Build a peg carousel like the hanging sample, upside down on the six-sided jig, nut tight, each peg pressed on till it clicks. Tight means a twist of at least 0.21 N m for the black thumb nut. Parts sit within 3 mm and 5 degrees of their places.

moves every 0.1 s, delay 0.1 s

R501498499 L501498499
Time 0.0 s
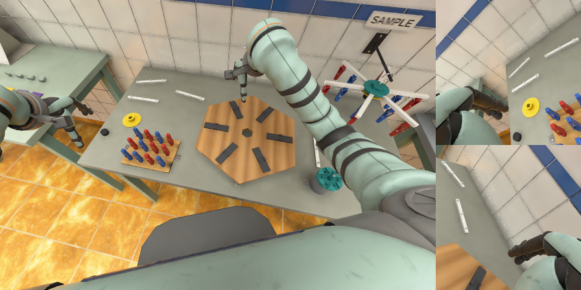C559 R517592355500600500481500598081t513490603i518589604m503590605e576593308 L420587314500600500519500402081t513510603i518411604m503410605e382590252

R504498498500497500500
R510497496500493500500
R517496494500490500500
R523496493500486500500
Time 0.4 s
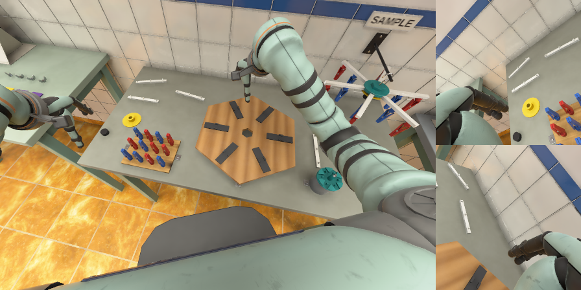C559 R521591354500600500472500596081t513490603i518589604m503590605e580593306 L420587314500600500519500402081t513510603i518411604m503410605e382590252

R525496492500484500500
R525496492500484500500
R525496493500484500500e516505486
R525495493500483500500e515504487 L500499499
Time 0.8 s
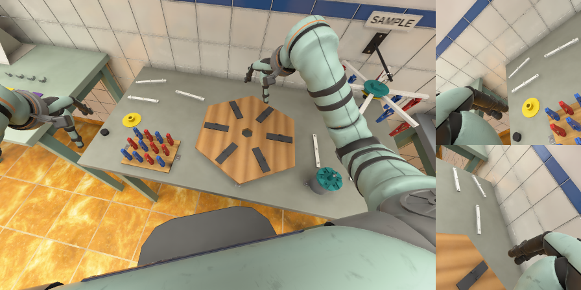C559 R532590351500600500449500586081t513490603i518589604m503590605e589595300 L420587314500600500519500402081t513510603i518411604m503410605e382590252

R523496493500484500500e515502489
R521497493500486500500e513500491
R517497494500489500500e510499493
R513497496499492500500e506498496
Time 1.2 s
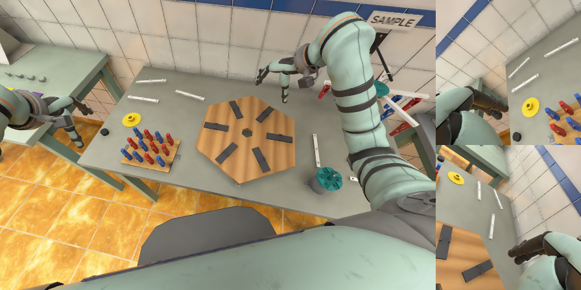C559 R541589349499600501431499573081t513490603i518589604m503590605e595596295 L420587314500600500519500402081t513510603i518411604m503410605e381590252

R508498497499495499500
hold
hold
hold
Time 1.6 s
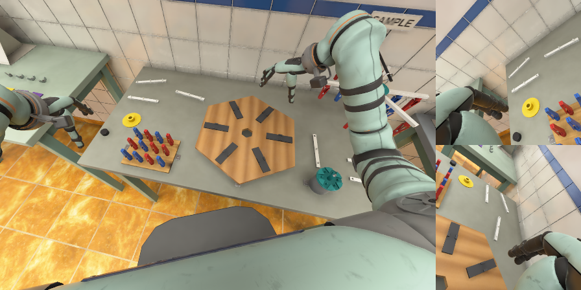C559 R543589348500600500428500570081t513490603i518589604m503590605e596595295 L420587314500600500519500402081t513510603i518411604m503410605e382590252

hold
R500498499
R500497498
hold
hold
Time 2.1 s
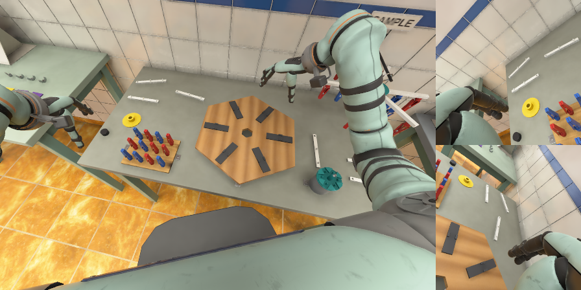C559 R543589348500600500428500570081t513490603i518589604m503590605e596595295 L420587314500600500519500402081t513510603i518411604m503410605e382590252

hold
B501502497
B502506488
B504512477
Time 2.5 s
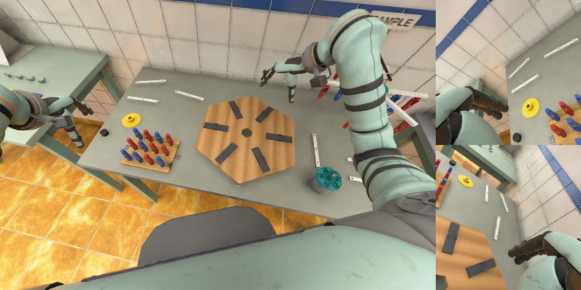C559 R543589348500600500428500570081t513490603i518589604m503590605e596595295 L419587314500600500519500402081t513510603i518411604m503410605e381590252

B506519466
B508524456
B510528447
B511532439
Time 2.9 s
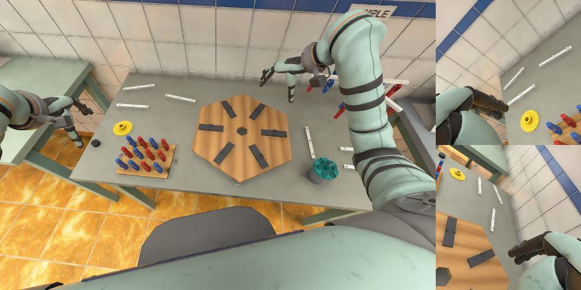C559 R543589348500600500428500570081t513490603i518589604m503590605e596595295 L419587314500600500519500402081t513510603i518411604m503410605e381590252

B512536432
B514539428
B515540425
B515540424
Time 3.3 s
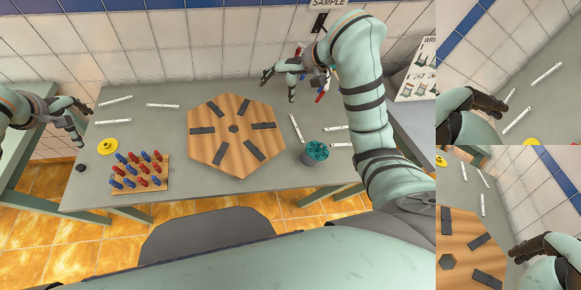C559 R543589348500600500428500570081t513490603i518589604m503590605e596595295 L419587314500600500519500402081t513510603i518411604m503410605e381590253

B515539425
B514538428
B513536433
B511532439
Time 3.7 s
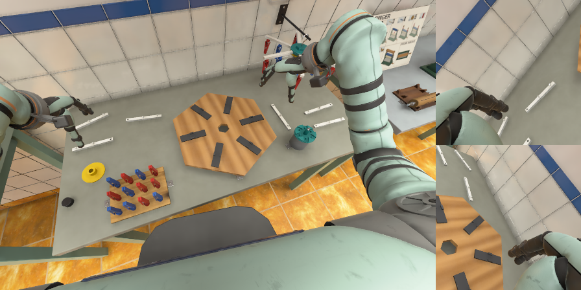C559 R543589348500600500428500570081t513490603i518589604m503590605e597595295 L420587314500600500519500402081t513510603i518411604m503410605e382590252

B510528447
B508524456
B506519465
B504512477
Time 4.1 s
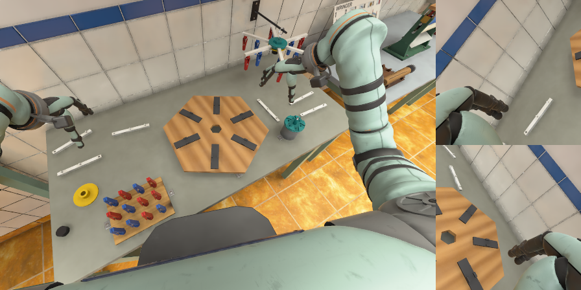C559 R543589348500600500428500570081t513490603i518589604m503590605e597595295 L420587314500600500519500402081t513510603i518411604m503410605e382590252

B502506489
hold
hold
hold
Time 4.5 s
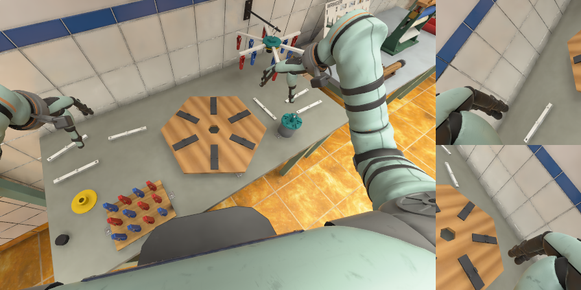C559 R543589348500600500428500570081t513490603i518589604m503590605e597595295 L420587314500600500519500402081t513510603i518411604m503410605e381590252

hold
hold
R499499499e506496500 L499500499e495494498
R500505499e531478498 L500505499e472467489
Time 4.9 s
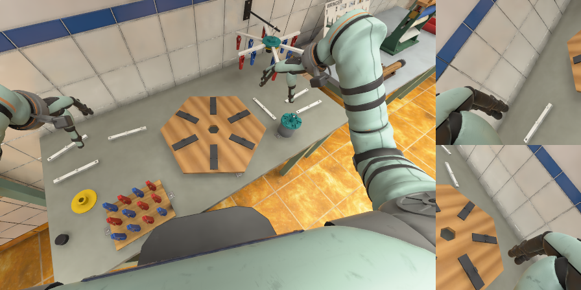C559 R543589348500600500428500570081t513490603i518589604m503590605e598594294 L420587314500600500519500402081t513510603i518411604m503410605e381588251

R500514499e548464496 L501513499e459445483
R501520499e544462496 L501519499e467447485
R502521499e533466496 L500521499e480459489
R501519499e523471497 L499519499e488471493
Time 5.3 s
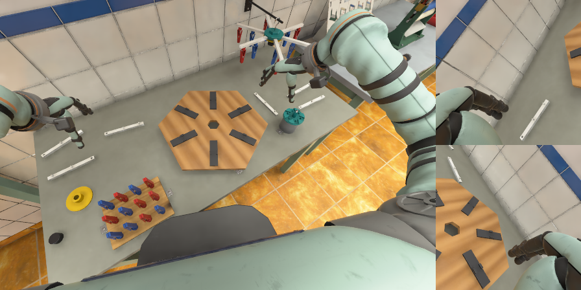C560 R543589346501600500428501570081t513490603i518589604m503590605e613575291 L420588312499600500519500402081t513510603i518411604m503410605e369565244

R500512499e515474499 L499512499e494478496
Re509474498 Le496481497
L500497498
hold
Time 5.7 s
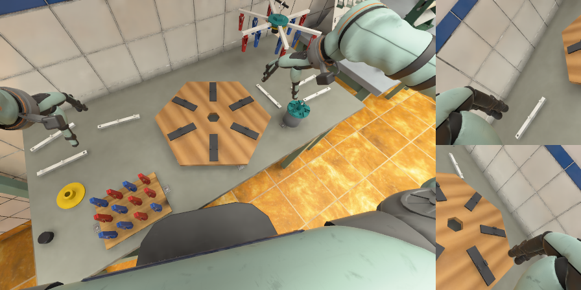C562 R544587343501600500428501570081t513490603i518589604m503590605e622555287 L421585309500600500519500402081t513510603i518411604m503410605e366546239

hold
hold
R509506503500502500500t500502501i500498501m500498500
R518512508500504500500t500507501i500493501m500492500
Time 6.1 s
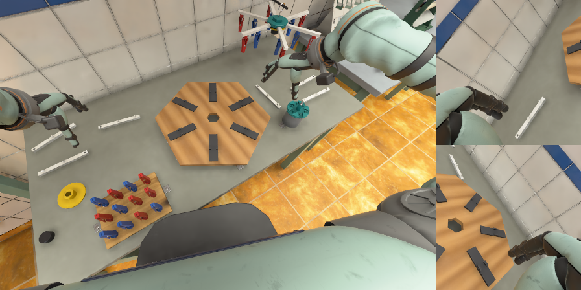C562 R546589344500600500429500571081t513490603i518589604m503589605e622555286 L421586309500600500519500402081t513510603i518411604m503410605e366546239

R527517512500505500500t500511501i500489501m500488500
R533522514500506500500t500512500i500488500m500488500
R535524515500507500500t500512500i500489500m500488500
R534524515501507500500t500512500i500489500m500488500
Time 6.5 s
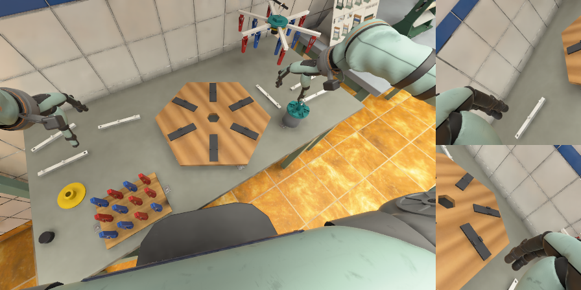C562 R559598350500600499436500577058t513504604i518574605m503575605e625557280 L421585309500600500519500402081t513510603i518411604m503410605e366546239

R534525515501507500500t500513500i500488500m500488500
R533525515500507499500t500505500i500499500m500499500
R530524513500507499500t501515498i500492499m500496499
R524521511501506500500t500502500i500496500m500496500
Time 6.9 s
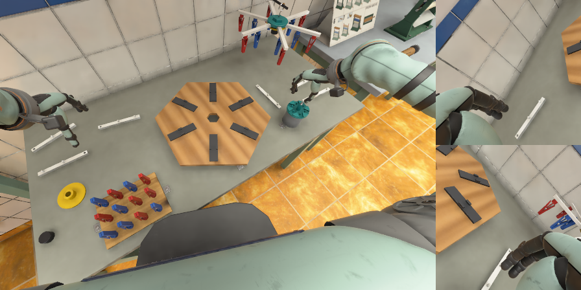C562 R574610357499600499444500583038t513516604i518566605m503567605e626562276 L421585309500600500519500402081t513510603i518411604m503410605e366546239

R517516507501504499500t500503500m500497500
R510511503500503499500t501514497i500489498m500493499
R504505501t500501500i500498500m500499500
Rt499496500i500502500m500499500
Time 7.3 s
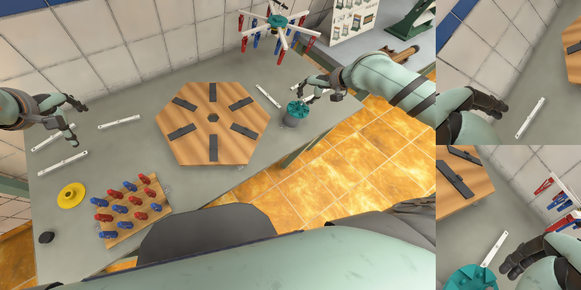C562 R579616359500600499448500585020t514526603i518556604m504560605e626565276 L421585309500600500519500402081t513510603i518411604m503410605e366546239

hold
Rt500495501
R500500499
R499508499501500500500
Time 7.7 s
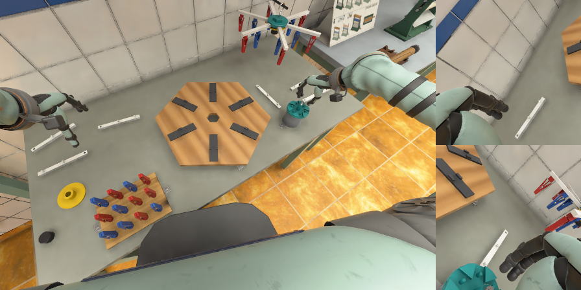C562 R579616359500600500448500585031t513517604i518561605m504561605e626565276 L421585309500600500519500402081t513510603i518411604m503410605e366546239

R499517498
R499518498
R499515499
R499508499
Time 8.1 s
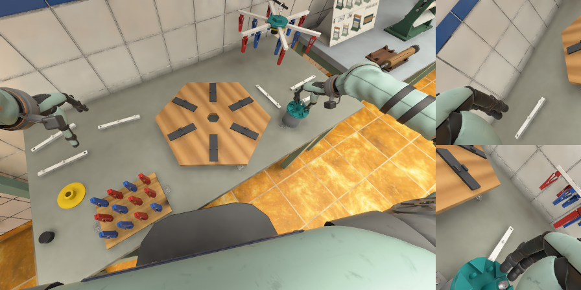C562 R579624359500600500448500585031t513517605i518561605m504561605e624570275 L421585309500600500519500402081t513510603i518411604m503410605e366546239

hold
hold
Rt500504500i500498500m500498500
Rt500506500i500496500m500496500
R500499499t500506500i500496500m500496500
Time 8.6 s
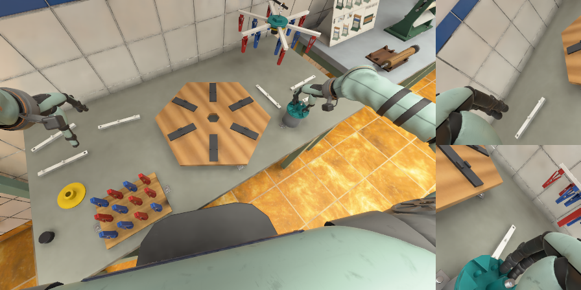C562 R578624359500600500448500585027t513520605i518559605m504559605e624570275 L421585309500600500519500402081t513510603i518411604m503410605e366546239

Rt500505500i500496500m500496500
Rt500504500i500496500m500496500
Rt500504500i500496500m500496500
Rt500505500i500496500m500496500
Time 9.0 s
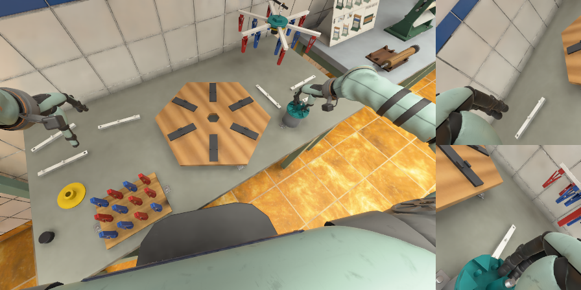C562 R578624359500600500448500585016t513525605i518554605m504554605e624570275 L421586309500600500519500402081t513510603i518411604m503410605e366546239

Rt500505500i500496500m500496500
Ri500495500m500496500
Rt500501499i500499500
Rt500505498i500498499m500500499
Rt500510497i500496498m500499499
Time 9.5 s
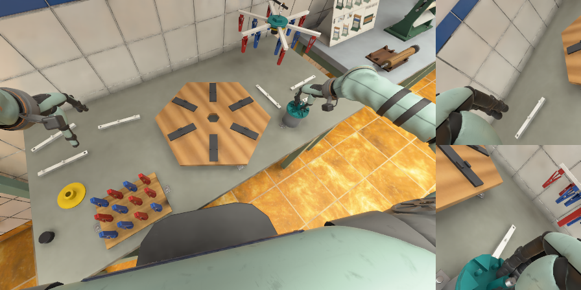C562 R578624359500600500448500585011t513527605i518552606m504551605e624570275 L421586309500600500519500402081t513510603i518411604m503410605e366546239

Rt501512496i500494498m500498499
Rm500497499
Rt501510497i499493498
hold
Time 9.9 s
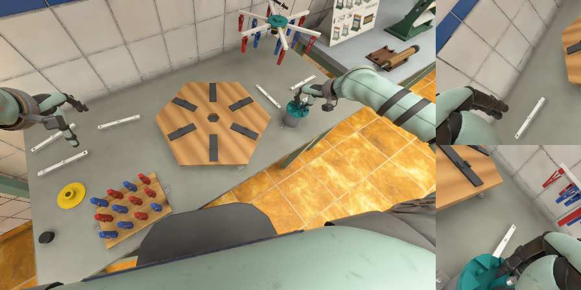C562 R578624359500600500448500585009t513530604i518551605m503552605e624570275 L421585309500600500519500402081t513510603i518411604m503410605e366546239

hold
R500486499
R500472499
R499460499
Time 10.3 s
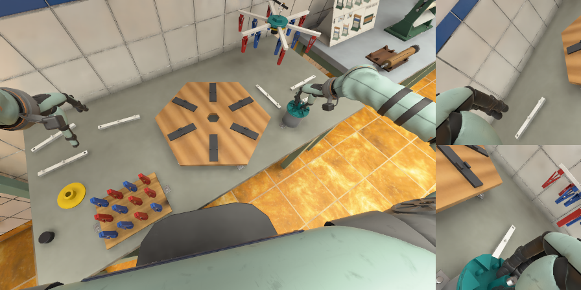C562 R579621359500600500448500586009t513530604i518551605m503552605e625567275 L421585309500600500519500402081t513510603i518411604m503410605e366546239

R495454498
R478464495
R460479493
R451488493
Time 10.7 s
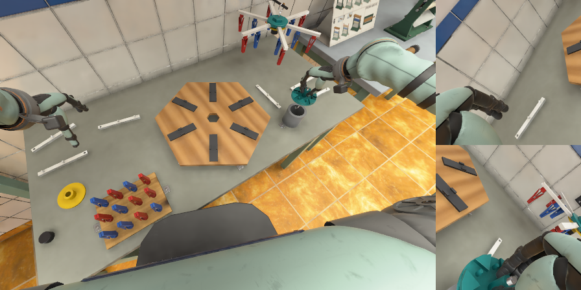C562 R572605358500600500448500586009t513530604i518551605m503552605e625559279 L421585309500600500519500402081t513510603i518411604m503410605e366546239

R449493493500500500500
R449494492
R449495491e479517526
R449496491e474519528
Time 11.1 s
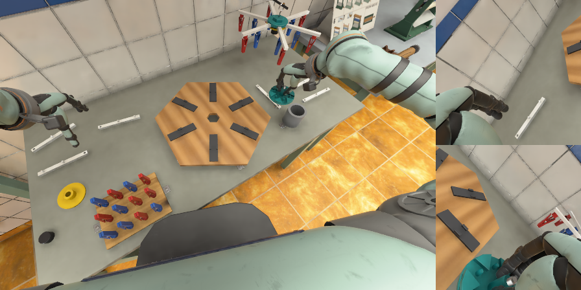C562 R549603355501600500448500586009t513530604i518551605m503552605e617565290 L421586309500600500519500402081t513510603i518411604m503410605e366546239

R449497491e471517528
R449497492e467515528
R450498492
R450499491
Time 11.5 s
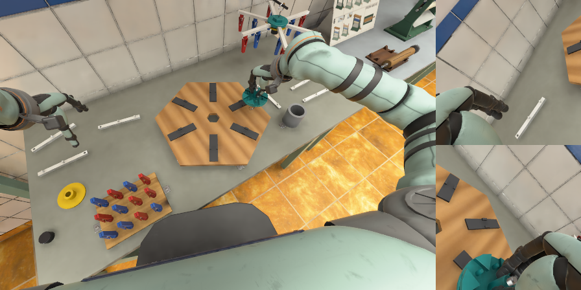C562 R526602352501600500448500586009t513530604i518551605m503552605e603572303 L421586309500600500519500402081t513510603i518411604m503410605e366546239

R450500491
R454500492
R459501493
R470503495
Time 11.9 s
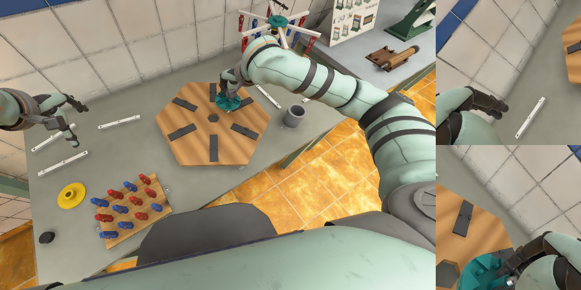C562 R505603349501600500448500586009t513530604i518551605m503552605e586575312 L421586309500600500519500402081t513510603i518411604m503410605e366546239

R482503496
R492501497
Rt501509497m500496498
hold
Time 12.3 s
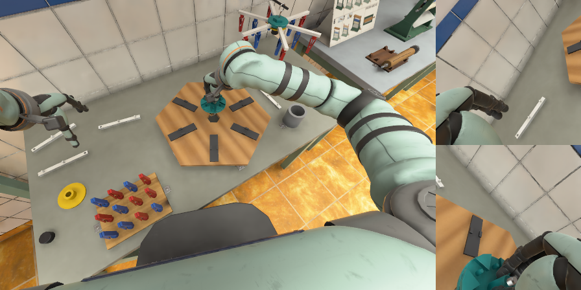C562 R498605348500600500448500586009t513530604i518551605m503552605e581577313 L421586309500600500519500402081t513510603i518411604m503410605e366546239

hold
hold
hold
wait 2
R502498500
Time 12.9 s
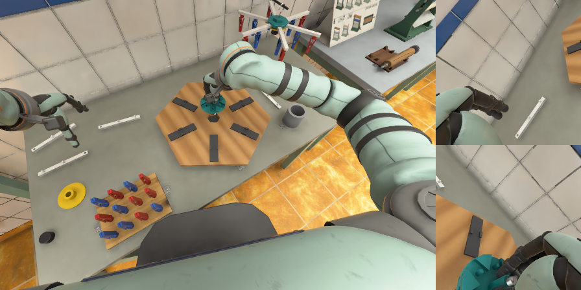C562 R498605348500600500448500586008t513530604i518551605m503551605e581577313 L421586309500600500519500402081t513510603i518411604m503410605e366546239

hold
hold
hold
R501507498
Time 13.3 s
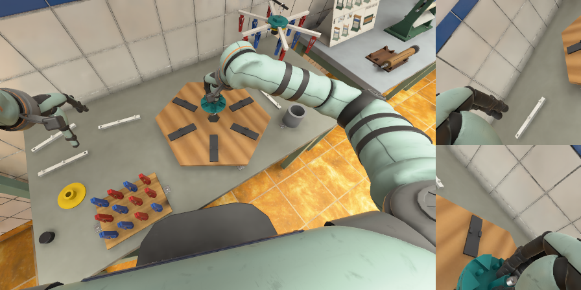C562 R498605348500600500448500586008t513530604i518551605m503551605e582577313 L421586309500600500519500402081t513510603i518411604m503410605e366546239

R500517497500499500500
R500523497
R501526499
R501521499
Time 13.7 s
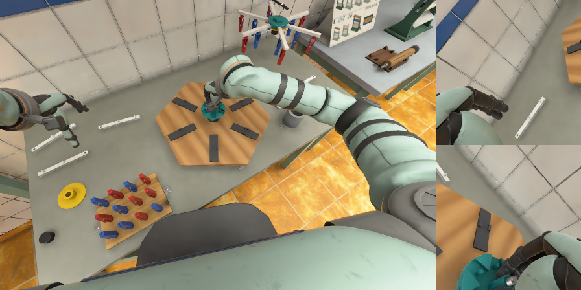C562 R498613347500600500448500585008t513530604i518551605m503551605e582581311 L421586309500600500519500402081t513510603i518411604m503410605e366546239

R501515499
R501511499
R501508499
R501506499
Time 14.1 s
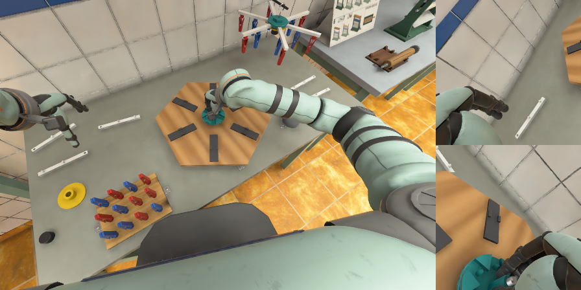C562 R498621347500600500447500585008t513530604i518551605m503551605e582585309 L421586309500600500519500402081t513510603i518411604m503410605e366546239

R501506499
hold
hold
hold
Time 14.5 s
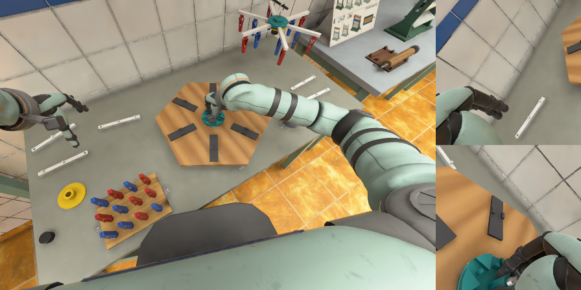C562 R498623347500600500448500585011t513528605i518552605m503552605e582587308 L421586309500600500519500402081t513510603i518411604m503410605e366546239

Rt500504499i500496499m500498500
Rt500501500i500499500m500499500
Rt500499500i500501500m500501500
R501498499t500499500i500502500m500502500
Rt500498500i500502500m500503500
Rt500497500i500503500m500503500
hold
Rt500497500i500501500m500501500
hold
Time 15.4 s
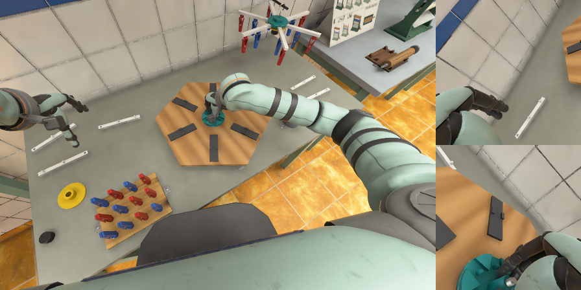C562 R498623347500600500448500585017t513525605i518555605m503555605e582586308 L421586309500600500519500402081t513510603i518411604m503410605e366546239

R500497499t500497500i500501500m501501500
R501490499500502500500t500493500i500506500m501506500
R503482501500505500500
R508477505500510500500t500495500i500505500m500505500
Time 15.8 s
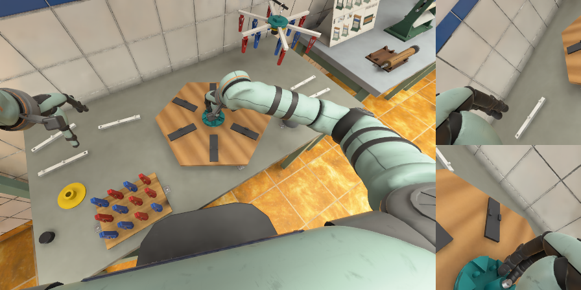C562 R498619348500600500451500587028t513519605i518560605m504560605e582585309 L421586309500600500519500402081t513510603i518411604m503410605e366546239

R515476510500514500500
R522482514500517500500
R526489518500518500500t500502500i500497500m500497500
R528495519500517500500t500505499m500499500
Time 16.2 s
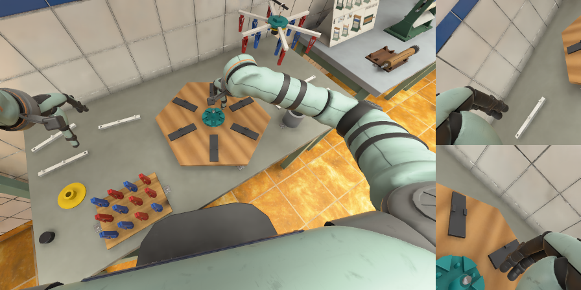C562 R507612354500600500474500596031t512518605i518561605m503561605e584581310 L421586309500600500519500402081t513510603i518411604m503410605e366546239

R529498520501517500500t501509499i500495499m500498500
R528502520501518499500t500501500i500499500m500500501
R528504519500518499500m500499500
R528505519500518500500m500499500
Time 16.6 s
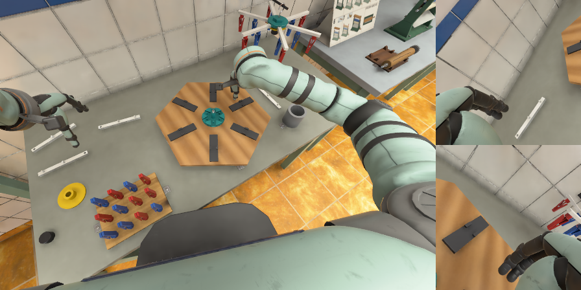C562 R519613363500600500500500600024t513522604i518558605m503560606e587580309 L421586309500600500519500402081t513510603i518411604m503410605e366546239

R527507519501518500500
R527508518501517500500
R527508518500517499500
R527509518500518499500
